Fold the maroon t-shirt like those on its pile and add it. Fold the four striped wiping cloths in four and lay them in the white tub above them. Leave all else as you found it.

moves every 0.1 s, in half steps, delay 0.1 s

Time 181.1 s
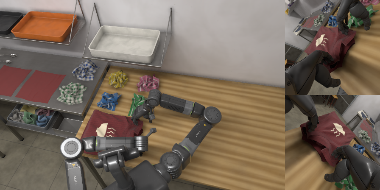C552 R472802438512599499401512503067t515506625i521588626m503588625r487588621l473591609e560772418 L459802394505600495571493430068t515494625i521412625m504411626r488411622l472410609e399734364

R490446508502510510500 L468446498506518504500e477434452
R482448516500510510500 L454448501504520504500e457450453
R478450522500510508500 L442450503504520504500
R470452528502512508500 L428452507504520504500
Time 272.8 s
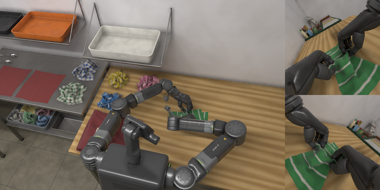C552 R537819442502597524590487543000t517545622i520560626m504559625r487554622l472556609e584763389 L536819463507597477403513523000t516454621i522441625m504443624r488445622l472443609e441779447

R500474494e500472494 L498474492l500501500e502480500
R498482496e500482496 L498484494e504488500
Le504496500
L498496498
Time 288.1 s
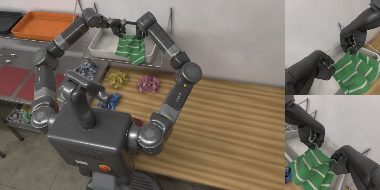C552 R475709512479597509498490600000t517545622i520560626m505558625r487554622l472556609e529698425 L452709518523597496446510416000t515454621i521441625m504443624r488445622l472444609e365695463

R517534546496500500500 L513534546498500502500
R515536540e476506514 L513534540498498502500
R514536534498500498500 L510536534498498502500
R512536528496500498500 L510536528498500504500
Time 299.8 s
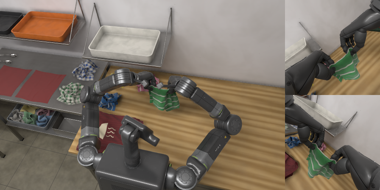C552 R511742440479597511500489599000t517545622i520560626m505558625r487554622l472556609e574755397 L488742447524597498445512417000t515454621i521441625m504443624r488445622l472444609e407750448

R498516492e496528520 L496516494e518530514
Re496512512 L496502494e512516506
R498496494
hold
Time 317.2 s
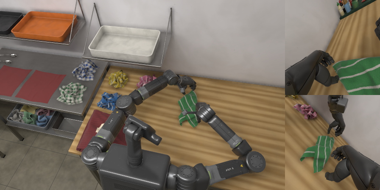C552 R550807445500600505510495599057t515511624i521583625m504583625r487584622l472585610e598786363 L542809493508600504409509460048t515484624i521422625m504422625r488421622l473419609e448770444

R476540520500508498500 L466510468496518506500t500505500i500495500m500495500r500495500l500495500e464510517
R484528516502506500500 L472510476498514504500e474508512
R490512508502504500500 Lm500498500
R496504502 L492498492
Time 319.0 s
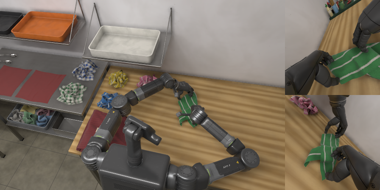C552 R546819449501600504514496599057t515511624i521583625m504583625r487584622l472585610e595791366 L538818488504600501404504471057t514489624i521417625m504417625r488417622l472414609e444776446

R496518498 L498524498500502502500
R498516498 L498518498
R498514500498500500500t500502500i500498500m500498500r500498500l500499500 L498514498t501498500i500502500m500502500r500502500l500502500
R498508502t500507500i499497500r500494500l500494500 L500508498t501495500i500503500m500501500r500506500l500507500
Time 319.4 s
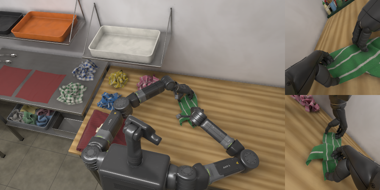C552 R546823449501600503513497599057t515511624i521583625m504583625r487584622l472585610e595793366 L538823489503600501404503472057t514489624i521417625m504417625r488417622l472414609e445778445

R498506504t501513499i499493500m500497500 L500508500t501489499i500505500m500502500l500506500
R500504506t502521497i499490499m501495499r500495500 L502506500t502481498i500508500m500504500
R502504506t502522496i500488499m501494499r500496500l500497500 L504506502t502477496i500511499m500506499r500503500l500502500
R500504506t501518496i500489498m500492499r500494500l500495500 L504506500t502480496i500511498m500507499r500504500l500504500
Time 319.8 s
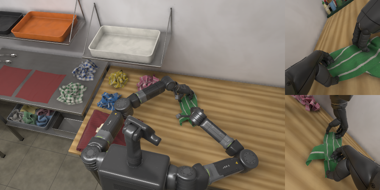C552 R546823449501600502513498599037t516525623i520575625m504578625r487577622l472579610e595793367 L539823489502600501404502472041t515478623i521424625m504421625r488422622l472421609e447778444

R500502504t500510498i500491499m500493499r500494500l500493500 L504504500t501486497i500510498m500508499r500507500l500506500
R498502502500500500500t500503500m500494500r500493500l500493500 L500504500t500494499r500507500l500507500
R498500502t500498501r500494500l500494500 L500502500t500498501i500505500m500505500r500506500l500506500
R498500502t500496502m500497501r500495500l501495500 L500502500t500501502r500505500l500505500
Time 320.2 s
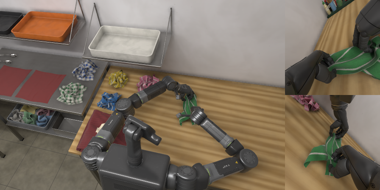C552 R547824451501600503513497599016t516537620i521567624m504570624r487570622l472571610e594793367 L540824489503600501404503472016t516462620i521433623m504429624r488430622l472428609e448778444

R498500504r500496500l501496500 L500502500t500500501i500503501m500503501r500504500l500504500
R498500504m500498500 L502502500i500503500r500504500l500504500
R498502504t500502500i500498500m500498500r500498500l500498500 L502502500t500498500i500503500m500503501r500504500l500504500
R500500504t500509498i500495500m500497500r500498500 L502504500t500497500i500503500m500503500
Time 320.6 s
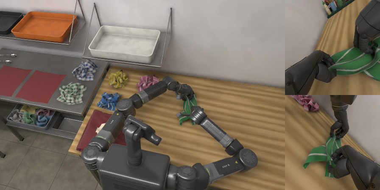C552 R547824452501600503513497599017t516534622i520564624m504567624r487565622l473567610e594794368 L541824489503600501404503472012t516463622i521437624m504433624r488435622l472433609e450778443

R500500504t501511496i500494499m500496499l500498500 L502502500t500495499i500503500m500503500r500503500l500503500
R500500504t501511496i500493499m500496499r500498500l500498500 L502502500t500491497i500505499m500504500r500503500l500503500
R498500504t501508497i500493498m500496499r500497500l500497500 L502502500t500490497i500506499l500503500
R498500504 L502502500t501489496i499506498m500503499r500503500
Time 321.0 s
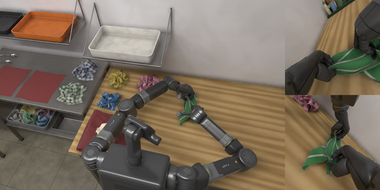C552 R547824453500600503513497599002t517544619i521560623m504563623r487562622l473564610e594794369 L542824490503600501404503472006t516460621i521441624m504438624r488439622l472437609e452778442

R498500504t500505499i500495499m500498500r500498500l500498500 L500502500t501489496i499506498m500503499l500502500
R500500504t500506499i500494499m500498500r500498500l500498500e500494504 L500502500i499507498m500503499r500503500l500502500
R500500506m500497500 L502502500
R500500506t501507497i500493498r500498500l500498500 L502502500t501489496i500507498m500503500
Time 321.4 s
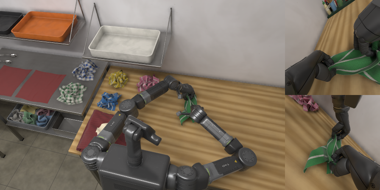C552 R547824454501600503513497599001t516544620i521559624m504561624r487560622l472562610e594793369 L543824490503600501404503472004t516459622i520441624m504439623r488441622l472439609e454777441

Rt501508497i500492498m500496499r500497500l500497500 L504504500t501488496i500507498l500501500
R500502504t501509497 L504504500i500508498
R498502506 L502504500t501487495m500503499r500502499l500501500
R498502504i499492497m500496499r500499500l500499500 L500504500l500501500
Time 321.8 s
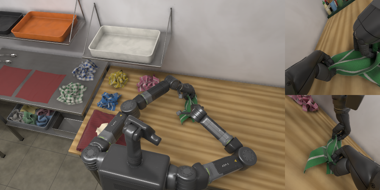C552 R547823455501600503513497599000t517544621i521558624m504559624r487557622l472559610e593793370 L544823490503600501404503472004t516459622i521442624m504440624r488442622l472440609e457777439

Rt500510496r500499500 Li500509497m500504499l500502500
Ri499491497l500499500 Lt501486494
Rt501511496r500499500
hold
R500500500m500496499l500499500 L498502498r500502500
R500490498r500499500 L498492498
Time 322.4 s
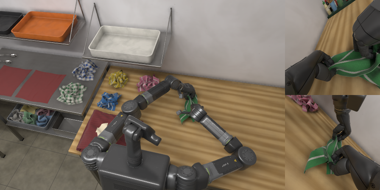C552 R547823455501600503513497599000t517544621i521558625m504558624r487555622l472557610e593793370 L544823490503600501404503472003t516459622i521442624m504441624r487443622l472442609e457777439

R500480496i500490497 L498482496
R498470496t501512495r500499500l500499500 L498470494
R498466494m501496498 L496464492
R498466494i499489496r500499500 L496464492
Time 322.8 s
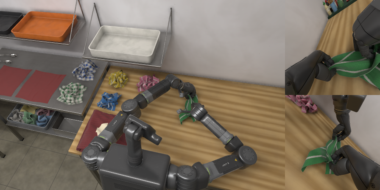C552 R547819455501600503513497599000t517544621i522558625m504558624r487554622l472556610e594791371 L545819490503600501404503472003t516459622i521441625m504441624r487444622l472442609e456775440

R498468494 L496470494t501486495
R498480496 L496480496
R498490498 L496490496
Lt501485494i499510497m500504499r500501500l500501500
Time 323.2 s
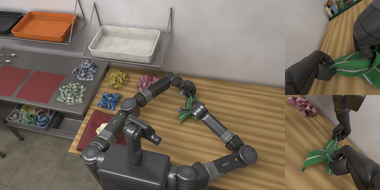C552 R547815454501600503513497599000t517544621i521558625m505558624r487554622l472556610e594790371 L545815489503600501404503472003t516459622i521441625m504441624r487444622l472442609e456773440

hold
Li499511496m501505498
Lr500502500
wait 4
Rt500509497i499491497m500496499 L496498496
Rt500507497i499492497m500497499
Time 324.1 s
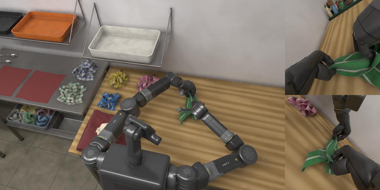C552 R547815454501600503513497599000t517544621i521558625m505558624r487554622l472556610e594790371 L545815489503600501404503472003t516459622i520441625m504441625r487445622l472443609e456773440

R496498498t500506498
R496498496t499500500i500496499m500499500r500503500l500503500
Rt498490502i500503500m500504500r500508500l500508500
Rt498487502i500505500m500506500l499509500
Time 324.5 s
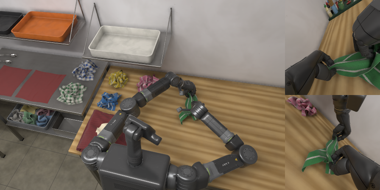C552 R547815454501600503513497599000t516542622i521558625m504557625r487555622l472557610e594790371 L545815489503600501404503472003t516459622i520441625m504441625r487445622l472443609e456773440

Rt499488502i500506500r500507500l500506500
Rt500494501l501503500
R498498498t500495501i500504501m500504501r500505500l501504500
R498496496t500497500
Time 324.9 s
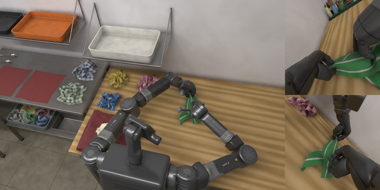C552 R547815454501600503513497599018t515530624i521563625m504563625r487563622l472565610e594790371 L545815489503600501404503472003t516459622i520441625m504441625r487445622l472443609e456773440

Ri500502500
hold
R498498498t500497500i500503500m500503500r500503500l500503500
Ri500503500
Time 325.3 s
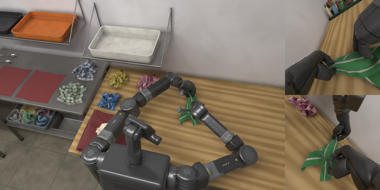C552 R547815453501600503513497599024t515527624i521566625m504567626r487567622l473569610e594790371 L545815489503600501404503472003t516459622i520441625m504441625r487445622l472443609e456773440

hold
hold
R498492498t500498500i500502500m500501500r500502500l500502500 L496496496
R498480496 L498494496
R502464494t500496500i500503500m500503500r500503500l500504500 L498486492
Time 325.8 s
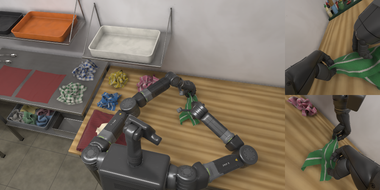C552 R547815453500600503513497599030t515525624i521569625m504569626r487570622l472572610e594789371 L545815489503600501404503472003t516459622i520441625m504441625r487445622l472443609e455773440

R508452490 L498478486
R516448484500496500500t500496500i500503500m500504500r500503500l500503500 L496470480500498500500
R524452478502490500500 L492464474500494500500e474480514
R540460471502482500500t500497500i500503500m500503500r500503500l500503500 L491456462502490498500e462472521
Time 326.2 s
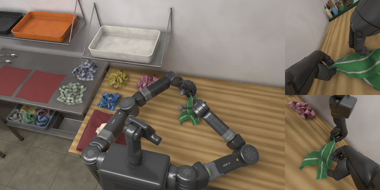C552 R550806451500600503512497599037t514521624i521573625m504573626r487573622l472575610e596785368 L545811487502600501404502471003t516459622i520441625m504441625r487446622l472443609e452770442

R561462463502476500500 L487446448502488498500e452466523
R577466455502472500500t501497500i500503500m500503500r500503500l500503499 L483440436500486498500e454462519
R585470451502470500500 L481434430500486498500e458456513
R579476455502472500500t500498500i500503500m500502500r500503500l500502500 L481430432500486498500e468452506
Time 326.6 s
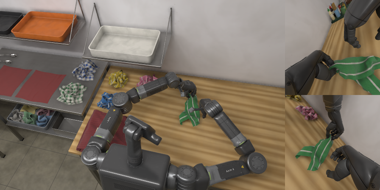C552 R563799444500600504495496600043t515518624i521576625m504576626r487576622l472578609e601781352 L543801476503600502407504463003t516459622i520441625m504441625r487446622l472443609e442762446

R567482465502474500500 L483428438500486498500e478450500
R550486473502478498500t500499500i500501500 L481424448500486498500
R540492479500482498500 L481422454498486498500
R534492482500486500500 L477416458498486498500
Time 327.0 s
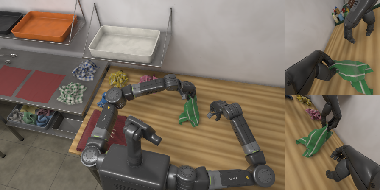C552 R575796437499600506478494597046t515516624i521578625m504577626r487578622l472580609e602779342 L540787465505600503411506454003t516459622i520441625m504441625r487446622l472443609e437752446

R530494482498488500500 L475414460500488500500
R526494484500488500500 L473410464500488500500e488444484
R520494486500488500500e500492488 L470410468500488500500e488442482
R516496490500490500500 L470414474500488500500
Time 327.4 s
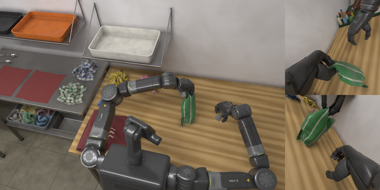C552 R582796434498600505470494595046t515516624i521578625m504577626r487579622l472580609e602778338 L535770457505600503416506447003t516459622i520441625m505441625r487446622l472443609e434742443

R512494492500490498500 L472416476500490500500
R508498492500490498500 L474424480500490498500
R506498494500492500500 L474426482502490498500
R502498496500494500500 L476430484502492498500
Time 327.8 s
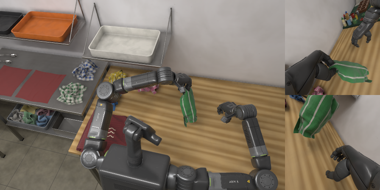C552 R584795433499600505463495593046t515516624i521578625m504577626r487579622l472580609e602777337 L530755453506600504420507440003t515459622i520441625m505441625r487446622l472443609e432733440

R502498496500496500500 L476430486502494498500e496460478
R500496496500496500500 L476434488502494498500
R500496496500496500500 L476436490502492498500
L480446494502494498500
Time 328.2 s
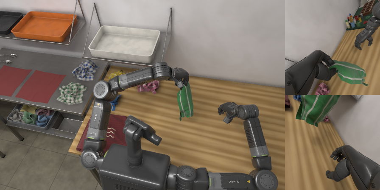C552 R585795432498600505460495592046t515516624i521578625m504577626r487579622l472580609e602777337 L526742451507600506423509437003t515459622i520441625m505441625r487446622l472443609e431726436

R500498498500498500500 L484458496502496498500
L488472498
R498498500 L492486498500498500500
hold
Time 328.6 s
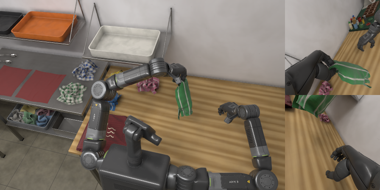C552 R585795432498600505459494591046t515516624i521578625m504577626r487579622l472580609e602777337 L524734450508599507425510435003t515459622i520441625m505441625r487446622l472443609e430724434

hold
hold
hold
hold
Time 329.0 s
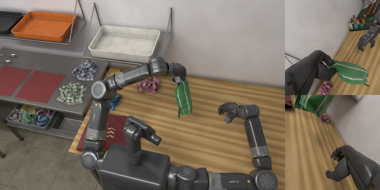C552 R585795432498600505459495591046t515516624i521578625m504577626r487579622l472580609e602777338 L524734450507599507425510435003t515459622i520441625m505441625r487446622l472443609e430724434

hold
hold
hold
hold
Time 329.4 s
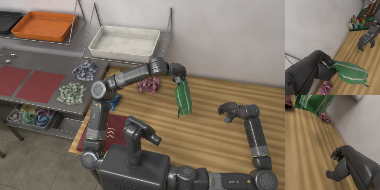C552 R585795432498600505459494591046t515516624i521578625m504577626r487579622l472580609e602777338 L524734450507599507425510435003t515459622i520441625m505441625r487446622l472443609e430724434

hold
hold
hold
hold
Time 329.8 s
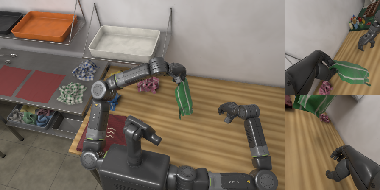C552 R585795432498600505459494591046t515516624i521578625m504577626r487579622l472580609e602777338 L524734450507599507425510435003t515459622i520441625m505441625r487446622l472443609e430724434

hold
hold
hold
hold
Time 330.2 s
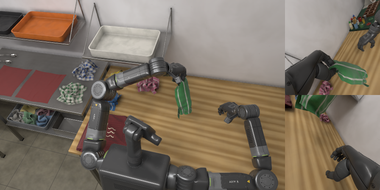C552 R585795432498600505459494591046t515516624i521578625m504577626r487579622l472580609e602777338 L524734450507599507425510435003t515459622i520441625m505441625r487446622l472443609e430724434

hold
hold
hold
hold
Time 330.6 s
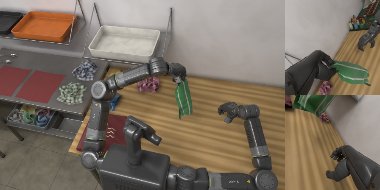C552 R585795432498600505459494591046t515516624i521578625m504577626r487579622l472580609e602777338 L524734450507599507425510435003t515459622i520441625m505441625r487446622l472443609e430724434

hold
hold
hold
hold
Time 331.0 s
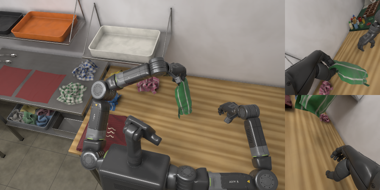C552 R585795432498600505459494591046t515516624i521578625m504577626r487579622l472580609e602777338 L524734450507599507425510435003t515459622i520441625m505441625r487446622l472443609e430724434

hold
hold
hold
hold
